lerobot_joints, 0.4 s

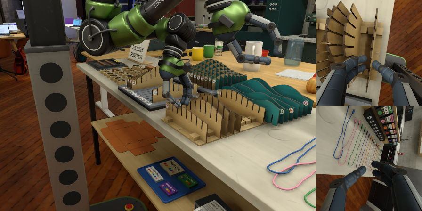R joints 47 -17 142 0 -111 -1, 336 -489 286, 57 -58 -59, 41 -42 81, 12, tips 0 -15 145, 12 14 147, -12 14 147. L joints -63 9 89 33 -96 71, 258 -226 94, 20 -20 -96, -97 -17 -16, 12, tips 0 15 146, 12 -14 147, -12 -14 146. Torso joints 816. Base. Camera -100 -905 381, 35 86 -36, 92 -38 -1
{"right_j1.pos": 46.8, "right_j2.pos": -16.6, "right_j3.pos": 142.0, "right_j4.pos": 0.4, "right_j5.pos": -111.2, "right_j6.pos": -0.9, "right_grip.pos": 9, "right_thumb_x.pos": 0.0, "right_thumb_y.pos": -15.3, "right_thumb_z.pos": 145.5, "right_index_x.pos": 11.5, "right_index_y.pos": 13.7, "right_index_z.pos": 146.6, "right_middle_x.pos": -11.5, "right_middle_y.pos": 13.7, "right_middle_z.pos": 146.6, "left_j1.pos": -62.6, "left_j2.pos": 8.8, "left_j3.pos": 88.8, "left_j4.pos": 32.8, "left_j5.pos": -95.6, "left_j6.pos": 70.6, "left_grip.pos": 9, "left_thumb_x.pos": 0.0, "left_thumb_y.pos": 14.9, "left_thumb_z.pos": 145.7, "left_index_x.pos": 11.5, "left_index_y.pos": -13.7, "left_index_z.pos": 146.6, "left_middle_x.pos": -11.5, "left_middle_y.pos": -13.8, "left_middle_z.pos": 146.1, "t1.pos": 816.0, "forward.pos": 0.0, "left.pos": 0.0, "turn_left.pos": 0.0}

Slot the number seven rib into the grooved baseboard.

{"right_j1.pos": 46.8, "right_j2.pos": -16.6, "right_j3.pos": 142.0, "right_j4.pos": 0.4, "right_j5.pos": -111.2, "right_j6.pos": -0.9, "right_grip.pos": 10, "right_thumb_x.pos": 0.0, "right_thumb_y.pos": -15.5, "right_thumb_z.pos": 145.6, "right_index_x.pos": 11.5, "right_index_y.pos": 14.5, "right_index_z.pos": 147.1, "right_middle_x.pos": -11.5, "right_middle_y.pos": 14.5, "right_middle_z.pos": 147.1, "left_j1.pos": -62.6, "left_j2.pos": 8.7, "left_j3.pos": 86.7, "left_j4.pos": 32.8, "left_j5.pos": -93.8, "left_j6.pos": 69.4, "left_grip.pos": 2, "left_thumb_x.pos": 0.0, "left_thumb_y.pos": 9.9, "left_thumb_z.pos": 145.7, "left_index_x.pos": 11.5, "left_index_y.pos": -8.8, "left_index_z.pos": 146.6, "left_middle_x.pos": -11.5, "left_middle_y.pos": -9.8, "left_middle_z.pos": 147.1, "t1.pos": 816.0, "forward.pos": -0.1, "left.pos": -0.1, "turn_left.pos": 0.0}
